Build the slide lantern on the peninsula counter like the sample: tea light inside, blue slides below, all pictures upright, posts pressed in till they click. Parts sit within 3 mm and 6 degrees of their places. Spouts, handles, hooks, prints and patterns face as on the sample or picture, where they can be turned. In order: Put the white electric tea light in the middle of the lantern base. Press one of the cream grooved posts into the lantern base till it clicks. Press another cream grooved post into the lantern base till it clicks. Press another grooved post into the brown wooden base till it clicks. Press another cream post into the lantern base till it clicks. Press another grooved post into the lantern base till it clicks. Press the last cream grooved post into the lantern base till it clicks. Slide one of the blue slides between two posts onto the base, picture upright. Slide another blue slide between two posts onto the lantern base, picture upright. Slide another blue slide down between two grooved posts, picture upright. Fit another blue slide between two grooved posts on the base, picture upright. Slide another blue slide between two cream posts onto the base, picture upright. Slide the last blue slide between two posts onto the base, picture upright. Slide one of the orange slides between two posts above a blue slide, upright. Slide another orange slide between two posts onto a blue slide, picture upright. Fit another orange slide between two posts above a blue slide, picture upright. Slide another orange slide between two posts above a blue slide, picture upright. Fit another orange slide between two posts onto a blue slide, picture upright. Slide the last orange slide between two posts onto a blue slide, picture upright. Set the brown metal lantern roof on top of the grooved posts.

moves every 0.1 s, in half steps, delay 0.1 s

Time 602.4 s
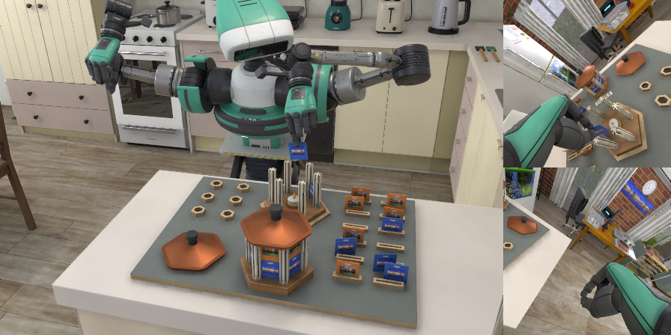C528 R399610574500600500461500408000t513540623i518551625m506544568r490541560l478540555e376616652 L526632528512598486519512597000t515463625i517450625m506456565r490458558l478460553e607601578

L498510496512492497500
L498512496
L498510500504498500500
L498506502
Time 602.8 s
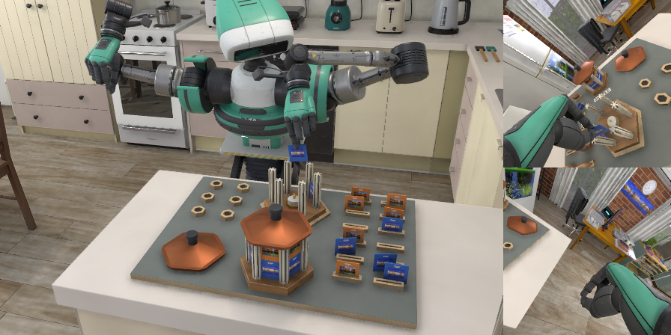C528 R399610574500600500461500408000t513540623i518551625m506544568r490541560l478540555e376616652 L525634528514599492515506599000t515463625i517450625m506456565r490458558l478460553e605599576

L498506502500500502500
L500508500501500506500
L500498500500500500500
L500498500
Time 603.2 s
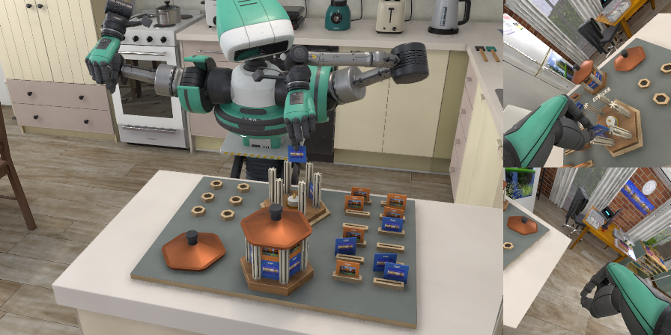C528 R399610574500600500461500408000t513540623i518551625m506544568r490541560l478540555e376616652 L525634528512599492515506599000t515462624i517449625m506456565r490458558l478460553e605599576

L498498500500500496500
L500500500
hold
hold
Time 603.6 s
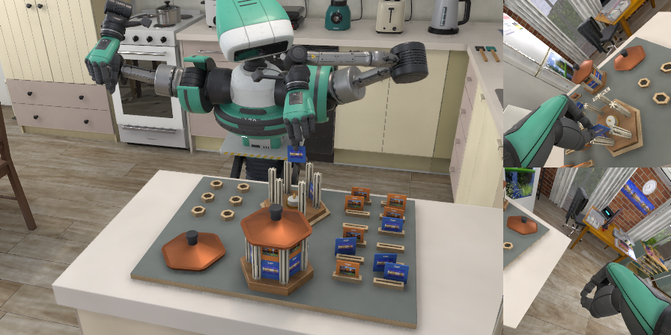C528 R399610574500600500461500408000t513540623i518551625m506544568r490541560l478540555e376616652 L525634528514599493515505599000t515463625i517449625m506456565r490458558l478460553e605599576

L500492500
L500486500
L500486500
hold
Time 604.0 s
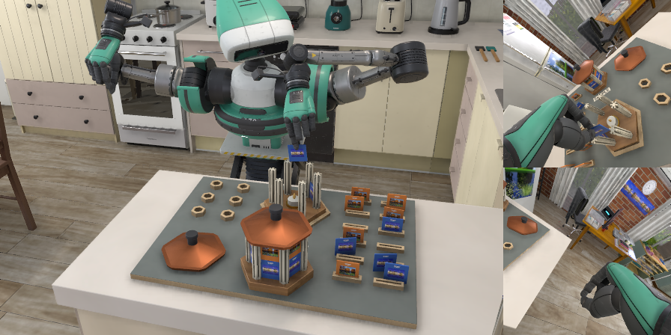C528 R399610574500600500461500408000t513540623i518551625m506544568r490541560l478540555e376616652 L525633528514599493515505599000t515463625i517449625m506456565r490458558l478460553e605598576

hold
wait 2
L500502500
L502506502
L504510502498500500500
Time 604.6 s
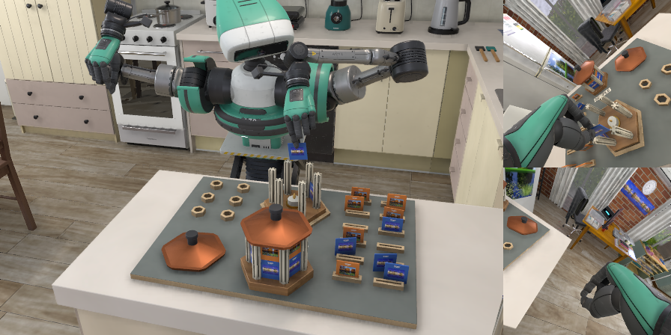C528 R399610574500600500461500408000t513540623i518551625m506544568r490541560l478540555e376616652 L525632528514599493515505599000t515463625i517449625m506456565r490458558l478460553e605598576

L502512502
L500510500
L496506500
L496504500
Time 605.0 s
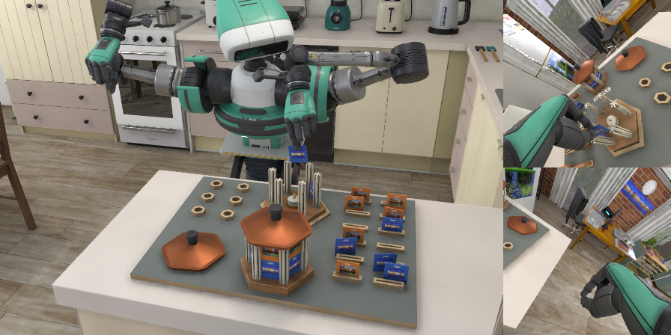C528 R399610574500600500461500408000t513540623i518551625m506544568r490541560l478540555e376616652 L526634528514599492515506599000t515463624i517449625m506456565r490458558l478460553e605599576

L500506500502498504500
L504510500503498508500
L506510499503500510500
L508510499503500508500
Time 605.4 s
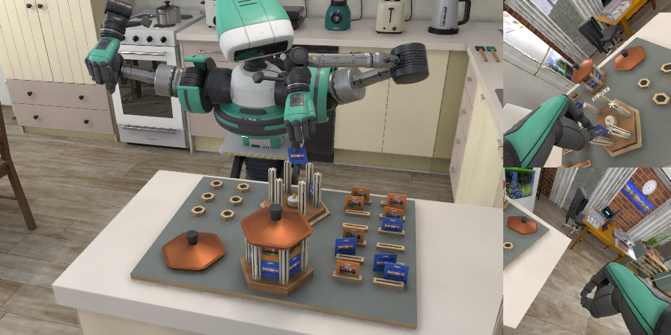C528 R399610574500600500461500408000t513540623i518551625m506544568r490541560l478540555e376616652 L525636528511599493514505599000t515462624i517449625m506456565r490458558l478460553e607601577

L508510499
L506510499500500502500
L504506500
hold
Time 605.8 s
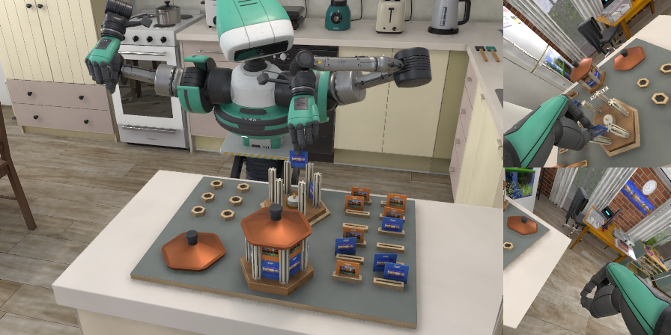C528 R399610574500600500461500408000t513540623i518551625m506544568r490541560l478540555e376616652 L527638528508600494514505599000t515462624i517449625m506456565r490458558l478460553e609603577

hold
hold
L498508498501502492500
L498518498502504482500
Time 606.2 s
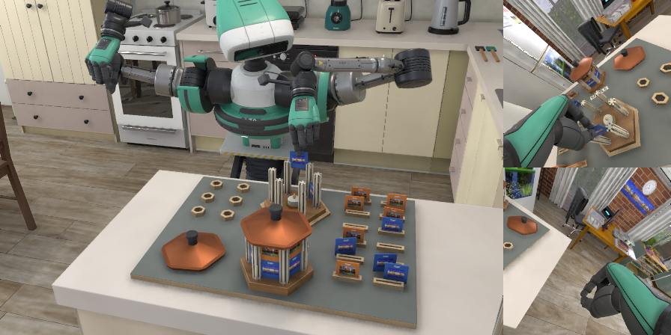C528 R399610574500600500461500408000t513540623i518551625m506544568r490541560l478540555e376616652 L527638528508600494514505599000t515462624i517449625m506456565r490458558l478460553e609603578

L496530498505506473500
L494536501504506467500
L494540501506508463500e452472467
L494542499504508465500
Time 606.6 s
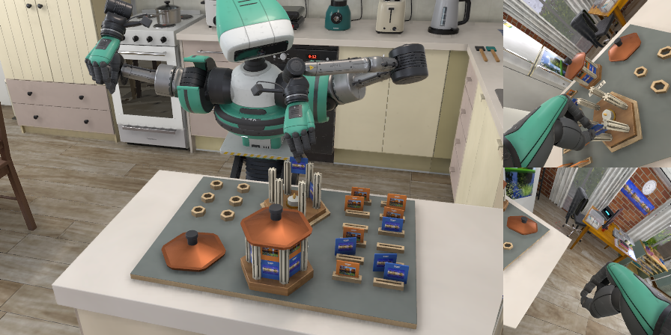C528 R399610574500600500461500408000t513540623i518551625m506544568r490541560l478540555e376616652 L526643527524597496518500598000t515463625i517449625m506456565r490458558l478460553e603598574

L496540498503506473500
L498540500502504482500
L500540500
L502542500t501493498i500502499
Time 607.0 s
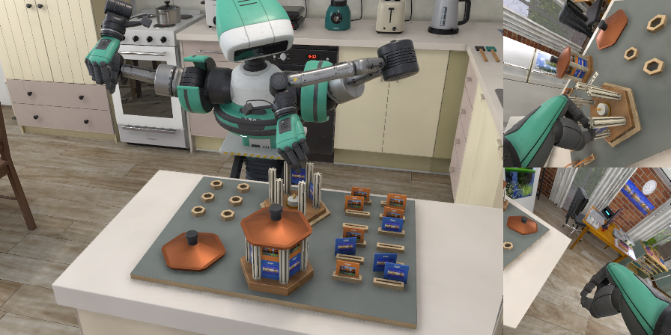C528 R399610574500600500461500408000t513540623i518551625m506544568r490541560l478540555e376616652 L526651527542591497521493598000t516463625i517450625m506456565r490458558l478460553e594595568

L502532500t500498499i500501500
L502522500t500501500i500499500
L500510500t500501500i500498501
Lt500501500i500497501
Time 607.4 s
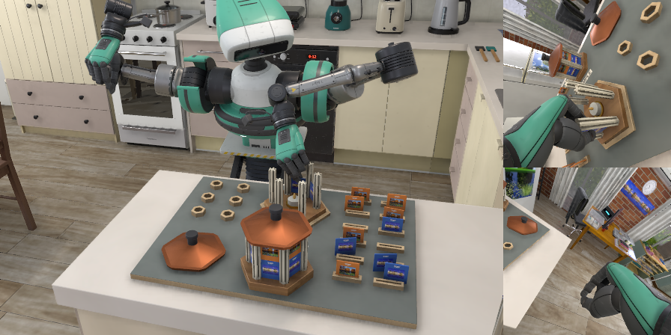C528 R399610574500600500461500408000t513540623i518551625m506544568r490541560l478540555e376616652 L526658527543590497521493598000t516464625i517449625m506456565r490458558l478460553e593596567

Lt500502500
Lt500505500i499492501m500500501r500501501l500500501
Lt500506500i499491500m500501505r500500503l500500503
Lt500503499m500500506r500499504
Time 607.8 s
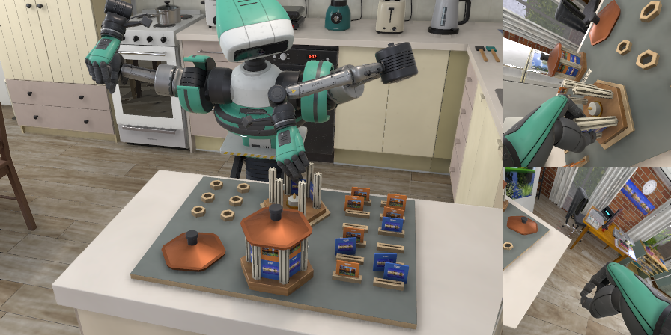C528 R399610574500600500461500408000t513540623i518551625m506544568r490541560l478540555e376616652 L526659527543590497521493598001t515467625i517446626m506456565r490458558l478460553e593596567

Lt500499500i499496499m500500506r500500504l500500503
Lt500497500m500501503r500500502
L500492500t500497500m500500502r500500502l500500502
L500470500m500500502r500500502
